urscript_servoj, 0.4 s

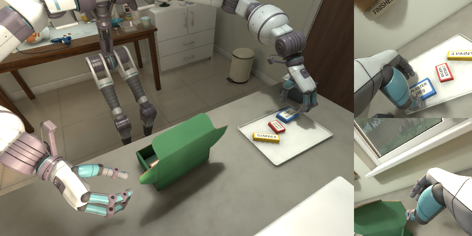R joints 67 65 -54 98 84 -18 55, 805 -292 948, 24 83 -51, 96 -27 1, 37, tips 21 29 153, 30 87 154, 6 86 155. L joints 91 61 -75 82 65 -47 24, 846 464 858, 0 0 -100, -100 5 0, 65, tips 21 -16 153, 29 -101 155, 6 -101 155. Torso joints 454. Base. Camera 1101 -300 1420, -61 39 -69, 58 82 -5
servoj([1.1756, 1.1316, -0.9351, 1.7173, 1.4668, -0.3223, 0.9581]) # right
rq_move(177) # right
set_thumb([0.021, 0.029, 0.153]) # right
set_index([0.030, 0.087, 0.154]) # right
set_middle([0.006, 0.086, 0.155]) # right
servoj([1.5832, 1.0570, -1.3073, 1.4304, 1.1270, -0.8184, 0.4209]) # left
rq_move(116) # left
set_thumb([0.021, -0.016, 0.153]) # left
set_index([0.029, -0.101, 0.155]) # left
set_middle([0.006, -0.101, 0.155]) # left
set_torso([0.454])
set_base([0.000, 0.000, 0.0000])

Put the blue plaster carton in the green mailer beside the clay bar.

rq_move(176) # right
set_thumb([0.021, 0.030, 0.153]) # right
servoj([1.5524, 1.0356, -1.3082, 1.4003, 1.1085, -0.7846, 0.4235]) # left
rq_move(111) # left
set_thumb([0.022, -0.014, 0.153]) # left
set_index([0.029, -0.102, 0.154]) # left
set_middle([0.006, -0.102, 0.155]) # left
set_base([0.000, 0.000, -0.0002])
